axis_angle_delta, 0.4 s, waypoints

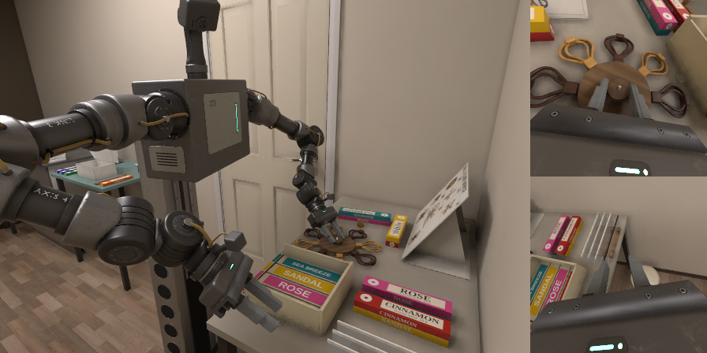R 434 -417 1049, 76 14 -64, 18 -98 0, 36. L 462 186 874, 64 -47 -60, -59 -81 0, 36. Base. Camera 584 -793 1423, -36 88 -30, 93 37 -4

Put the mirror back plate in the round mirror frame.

right position: 0.0 0.0 0.0
left position: 0.0 0.0 0.0; rotation: 0.03 0.98 0.21 0.1; gripper: 6.2
base: 0.0 0.0 0.0
